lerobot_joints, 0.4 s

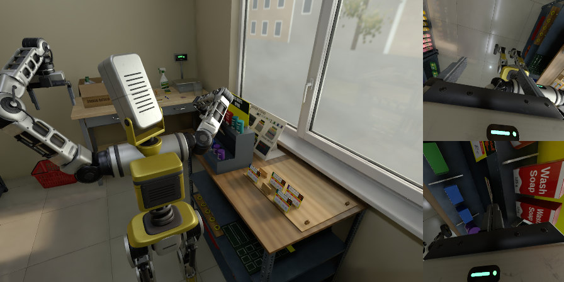R joints -50 136 25 78 -89 78 24, 494 -515 255, -2 -59 -81, -3 -81 59, 0. L joints 8 146 26 86 -29 116 -159, 271 299 584, 0 0 -100, 0 -100 0, 110. Torso joints 467. Base. Camera -753 97 874, 80 -37 -48, -42 -91 0
{"right_j1.pos": -50.2, "right_j2.pos": 136.0, "right_j3.pos": 25.4, "right_j4.pos": 78.0, "right_j5.pos": -89.1, "right_j6.pos": 78.1, "right_j7.pos": 23.6, "right_grip.pos": 0, "left_j1.pos": 8.0, "left_j2.pos": 146.3, "left_j3.pos": 26.3, "left_j4.pos": 85.6, "left_j5.pos": -28.6, "left_j6.pos": 115.6, "left_j7.pos": -158.9, "left_grip.pos": 100, "t1.pos": 466.5, "forward.pos": 0.0, "left.pos": 0.0, "turn_left.pos": 0.0}

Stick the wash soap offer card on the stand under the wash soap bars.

{"right_j1.pos": -48.5, "right_j2.pos": 134.4, "right_j3.pos": 24.6, "right_j4.pos": 80.8, "right_j5.pos": -91.4, "right_j6.pos": 76.0, "right_j7.pos": 25.0, "right_grip.pos": 0, "left_j1.pos": 8.1, "left_j2.pos": 146.3, "left_j3.pos": 26.3, "left_j4.pos": 85.6, "left_j5.pos": -28.5, "left_j6.pos": 115.6, "left_j7.pos": -158.9, "left_grip.pos": 100, "t1.pos": 466.5, "forward.pos": 0.1, "left.pos": 0.0, "turn_left.pos": 0.0}
